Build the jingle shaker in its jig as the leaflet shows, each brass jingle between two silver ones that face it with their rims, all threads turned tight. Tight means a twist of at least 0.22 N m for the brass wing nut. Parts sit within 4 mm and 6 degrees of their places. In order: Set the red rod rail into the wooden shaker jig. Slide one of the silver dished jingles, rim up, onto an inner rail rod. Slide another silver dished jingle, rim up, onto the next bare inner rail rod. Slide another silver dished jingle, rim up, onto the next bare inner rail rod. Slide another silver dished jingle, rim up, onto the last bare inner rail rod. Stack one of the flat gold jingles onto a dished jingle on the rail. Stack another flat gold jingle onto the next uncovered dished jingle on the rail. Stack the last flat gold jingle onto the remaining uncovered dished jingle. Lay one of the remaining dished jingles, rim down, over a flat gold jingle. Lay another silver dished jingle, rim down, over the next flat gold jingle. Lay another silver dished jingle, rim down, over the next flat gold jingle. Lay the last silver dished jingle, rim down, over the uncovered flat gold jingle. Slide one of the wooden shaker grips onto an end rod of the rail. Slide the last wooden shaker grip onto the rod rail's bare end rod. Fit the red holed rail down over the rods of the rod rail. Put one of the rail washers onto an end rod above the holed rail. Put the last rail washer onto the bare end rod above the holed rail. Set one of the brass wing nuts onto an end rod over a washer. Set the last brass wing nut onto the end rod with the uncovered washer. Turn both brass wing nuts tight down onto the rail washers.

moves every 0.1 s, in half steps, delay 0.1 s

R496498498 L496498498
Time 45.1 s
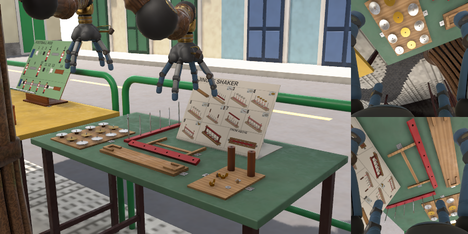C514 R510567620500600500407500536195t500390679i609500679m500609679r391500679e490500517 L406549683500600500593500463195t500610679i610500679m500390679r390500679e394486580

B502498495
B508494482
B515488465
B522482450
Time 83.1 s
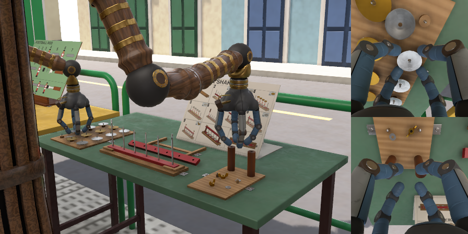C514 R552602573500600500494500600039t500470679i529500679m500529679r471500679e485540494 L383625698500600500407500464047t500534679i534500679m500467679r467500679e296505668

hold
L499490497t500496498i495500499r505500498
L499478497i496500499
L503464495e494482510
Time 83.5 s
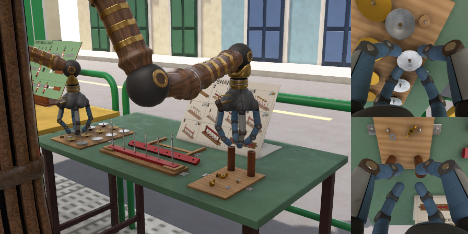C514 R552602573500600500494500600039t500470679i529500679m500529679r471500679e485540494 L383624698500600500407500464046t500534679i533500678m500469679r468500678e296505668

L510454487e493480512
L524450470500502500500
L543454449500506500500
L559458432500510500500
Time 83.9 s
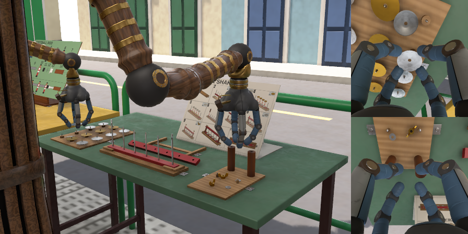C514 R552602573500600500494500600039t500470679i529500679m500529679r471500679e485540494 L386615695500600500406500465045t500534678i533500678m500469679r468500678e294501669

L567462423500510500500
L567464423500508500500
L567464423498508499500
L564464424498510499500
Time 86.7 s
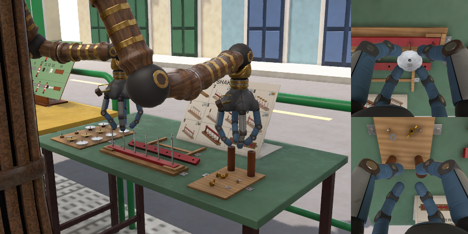C514 R553602573500600500495500600039t500470679i529500679m500529679r471500679e485541494 L449601626500600500400500494045t500534678i533500678m500469679r468501678e354526668

L497574501
L498576499
L498564499
L498546499
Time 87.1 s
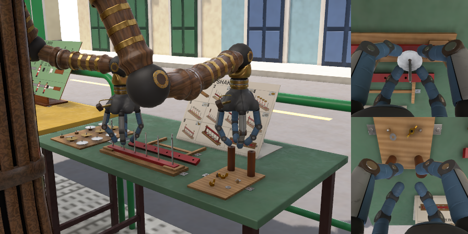C514 R553602573500600500494500600039t500470679i529500679m500529679r471500679e485541494 L449616626500600500400500494045t500534678i533501678m500469679r467500678e354528665

L497524501
L496508500
hold
hold
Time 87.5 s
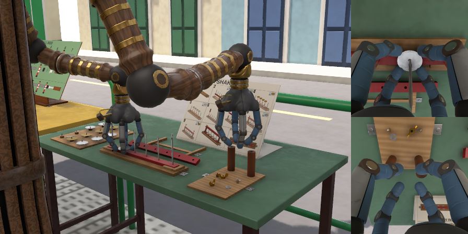C514 R553602573500600500494500600039t500470679i529500679m500529679r471500679e485541494 L449623626500600500400500494045t500534678i533501678m500469679r467500678e354530663

hold
hold
hold
L497500501
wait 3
Lt500498499i498500499m499503498r502500499
Lt500499500i499500500m500501500r501500500
Lt500501500i501500500m500499500r499500500
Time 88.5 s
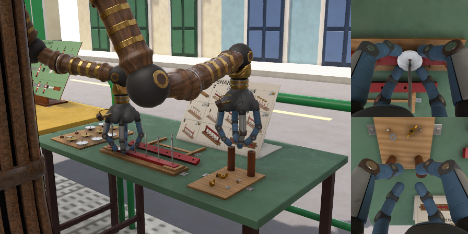C514 R553602573500600500494500600039t500470679i529500679m500529679r471500679e485541494 L449623626500600500400500494046t500534678i533500678m500469679r467500678e354530663

Lt500502500i502500500m500498500r498500500
Lt500502500i503500500m500498500r497500500
Lt500503500i503500500m500497500r497500500
Lt500503500i504500500m500493500r496500500
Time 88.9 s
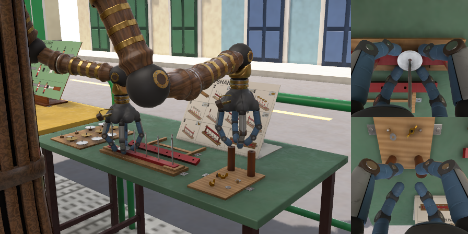C514 R553602573500600500494500600039t500470679i529500679m500529679r471500679e485541494 L449623626500600500400500494050t500536679i536501679m500467679r465500679e354530663

Lm500494500r496500500
hold
Lt500501500i502500500
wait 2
L496488500
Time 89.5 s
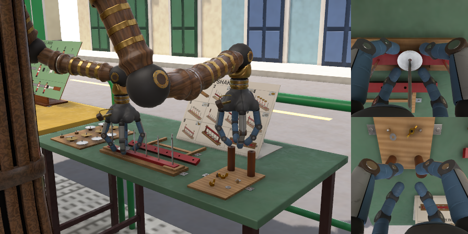C514 R553602573500600500494500600039t500470679i529500679m500529679r471500679e485541494 L449623626500600500400500494060t500540679i540501679m500460679r460500679e354530663

L496466500
L498440499
L498416499
L497400501
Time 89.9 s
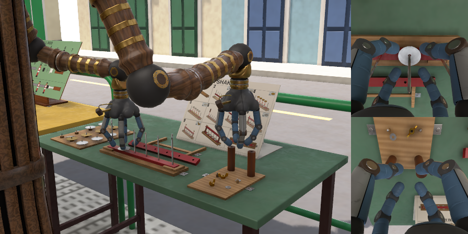C514 R553602573500600500494500600039t500470679i529500679m500529679r471500679e485541494 L448616626500600500400500494060t500540679i540501679m500460679r460500679e353528665

L498396499
L498406499
L498424499e512484519
L498450499
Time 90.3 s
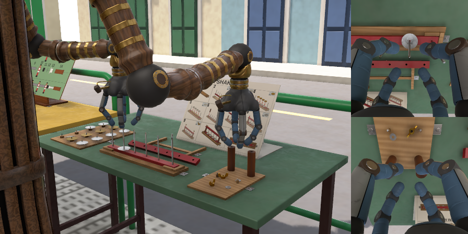C514 R553602573500600500494500600039t500470679i529500679m500529679r471500679e485541494 L448595626501600500400501494060t500540679i540501679m500460679r460500679e353525669

hold
L498496499
hold
hold
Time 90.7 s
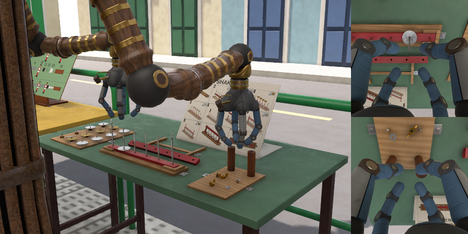C514 R553602573500600500494500600039t500470679i529500679m500529679r471500679e485540494 L449588626500600500400500494060t500540679i540501679m500460679r460500679e354524670

Lt500503501i505499502m500497501r494500502
Lt500520506i522499505m500480505r478500505
Lt500541506i571500499m500455505r429500499
Lt500558500i583500488m500442500r417500488
Lt500545495i568500480m500451494r432499480
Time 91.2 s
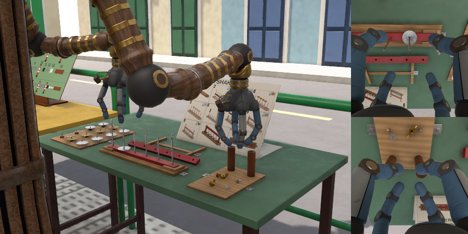C514 R553602573500600500494500600039t500470679i529500679m500529679r471500679e485540494 L449588626500600500400500494123t500571685i586500685m500429685r414501685e355524670

Lt500528494
Lt500513496i516500489m500488496r484500489
Li512500491r488500491
Lt500501499i509500493
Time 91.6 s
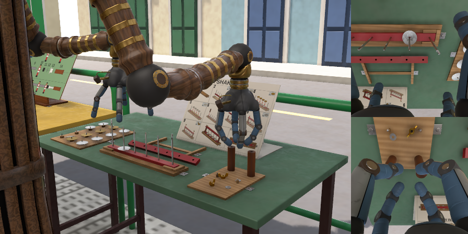C514 R553602573500600500494500600039t500470679i529500679m500529679r471500679e485540494 L449588626500600500400500494195t500611679i637500664m500391679r363500664e355524670

Lt500498500i507500495m500499500r494500496
L494496503t500491500m500506500r496500497
L489492507500498500500t500487500m500512500
L481492512500494500500t500488500m500512500
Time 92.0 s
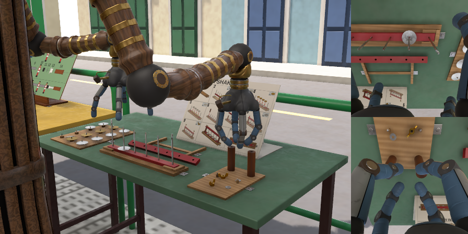C514 R553602573500600500494500600039t500470679i529500679m500529679r471500679e485540494 L448588626500600500400500494190t500605679i646500657m500395679r354500658e354523671

L474498517500490500500t500492500m500512500
L466506524500486500500t500495500m500512500
L456514533500484500500t500496500m500512500
L450518538500482500500t500494500m500512500
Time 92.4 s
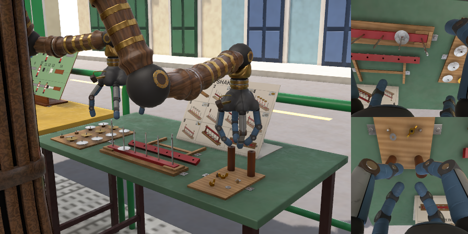C514 R553602573500600500494500600039t500470679i529500679m500529679r471500679e485540494 L442588631500600500401500485163t500593679i646500657m500411679r356500659e348523671

L449522540500480500500t500493500m500512500
L447524541500480500500t500492500m500512500
L446524543500480500500t500492500m500512500
L446524543500478500500t500492500m500512500
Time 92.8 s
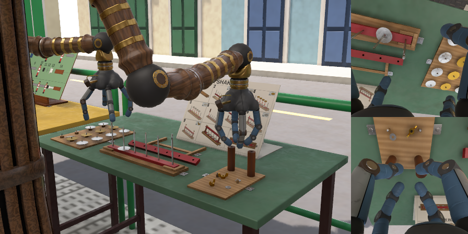C514 R553602573500600500494500600039t500470679i529500679m500529679r471500679e485540494 L431594640500600500404501471139t500584679i646500657m500426679r356500659e333521670

L447524541499478502500t500491500m500512500
L447522541499480502500t500491500m500512500
L446522543500480500500t500491500m500512500
L446524543500480500500t500490500m500512500
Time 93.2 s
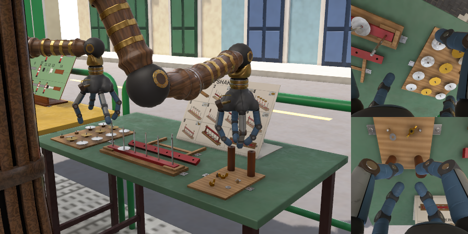C514 R553602573500600500495500600039t500470679i529500679m500529679r471500679e485540494 L420599649500600500410500456113t500573679i646500657m500440679r356500659e319519668

L447524541500478500500t500488500m500512500
L447522541500478500500t500488500m500512495
L447522541502480501500t500488500m500512490
L447524541502480501500t500488500m500507493
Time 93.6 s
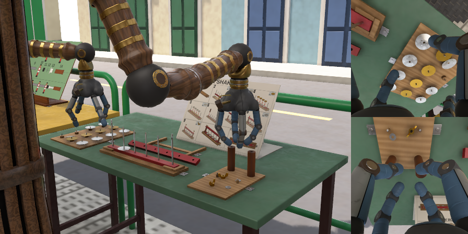C514 R552602573500600500494500600039t500470679i529500679m500529679r471500679e485540494 L408604658500600500419500442083t500558679i646500658m500456676r356500659e307516664

L447524541500478500500t500488497m500505493
L447522541500478500500t500488492m500503495
L446522543500480500500t500489490
L447524541500480500500t500494494m500501499
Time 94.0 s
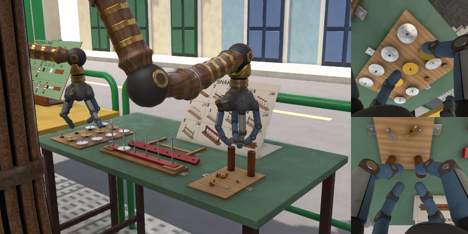C514 R552602573500600500495500600039t500470679i529500679m500529679r471500679e485540494 L397610668500600500429500429059t500542673i646500658m500463667r356500659e297513659

L447524541500480500500t500496496m500501500
L451522537500480500500t500498500i499500501m500505498r499500499
L458518534502482501500t500501500i499500500m501500500r498500498
L463514529502486501500t500499499m500501500r498500498e484490496
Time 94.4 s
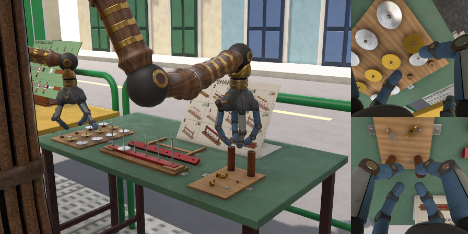C514 R552602573500600500494500600039t500470679i529500679m500529679r471500679e485540494 L386615676500600499441500419051t500537669i646500658m500466665r356500660e290512654

L467512525500488500500t500499497i501500499m500498501r497500497e487476515
L477508517500490500500t500499498i503500497e494476522
L490504506i503500497e499486513
Li505500496r496500496
